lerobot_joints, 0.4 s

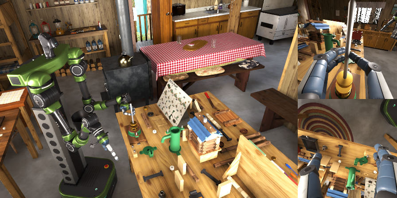R joints 17 13 134 -13 -95 -156, 522 -368 251, 29 1 -96, -69 69 -21, 126, tips 0 -75 146, 12 74 147, -12 74 147. L joints 12 -5 112 90 -98 18, 525 81 214, 70 -71 -5, -71 -70 0, 6, tips 0 11 145, 12 -12 147, -12 -12 146. Torso joints 599. Base. Camera 978 -1189 1190, -20 82 -54, 98 19 -7
{"right_j1.pos": 16.9, "right_j2.pos": 13.2, "right_j3.pos": 133.9, "right_j4.pos": -13.1, "right_j5.pos": -94.8, "right_j6.pos": -156.3, "right_grip.pos": 100, "right_thumb_x.pos": 0.0, "right_thumb_y.pos": -74.9, "right_thumb_z.pos": 145.6, "right_index_x.pos": 11.5, "right_index_y.pos": 73.7, "right_index_z.pos": 146.7, "right_middle_x.pos": -11.5, "right_middle_y.pos": 73.7, "right_middle_z.pos": 146.7, "left_j1.pos": 11.7, "left_j2.pos": -4.9, "left_j3.pos": 111.6, "left_j4.pos": 89.9, "left_j5.pos": -97.6, "left_j6.pos": 18.1, "left_grip.pos": 5, "left_thumb_x.pos": 0.0, "left_thumb_y.pos": 11.4, "left_thumb_z.pos": 144.8, "left_index_x.pos": 11.5, "left_index_y.pos": -12.1, "left_index_z.pos": 146.6, "left_middle_x.pos": -11.5, "left_middle_y.pos": -11.9, "left_middle_z.pos": 146.5, "t1.pos": 598.8, "forward.pos": 0.0, "left.pos": 0.0, "turn_left.pos": 0.0}

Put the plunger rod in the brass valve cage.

{"right_j1.pos": 16.9, "right_j2.pos": 13.2, "right_j3.pos": 134.0, "right_j4.pos": -13.1, "right_j5.pos": -94.9, "right_j6.pos": -156.3, "right_grip.pos": 100, "right_thumb_x.pos": 0.0, "right_thumb_y.pos": -74.8, "right_thumb_z.pos": 145.6, "right_index_x.pos": 11.5, "right_index_y.pos": 73.6, "right_index_z.pos": 146.8, "right_middle_x.pos": -11.5, "right_middle_y.pos": 73.6, "right_middle_z.pos": 146.8, "left_j1.pos": 11.9, "left_j2.pos": -4.9, "left_j3.pos": 110.3, "left_j4.pos": 90.2, "left_j5.pos": -97.8, "left_j6.pos": 17.0, "left_grip.pos": 0, "left_thumb_x.pos": 0.0, "left_thumb_y.pos": -3.9, "left_thumb_z.pos": 138.5, "left_index_x.pos": 11.5, "left_index_y.pos": 1.4, "left_index_z.pos": 140.6, "left_middle_x.pos": -11.5, "left_middle_y.pos": 2.1, "left_middle_z.pos": 140.3, "t1.pos": 598.9, "forward.pos": -0.2, "left.pos": 0.0, "turn_left.pos": 0.0}
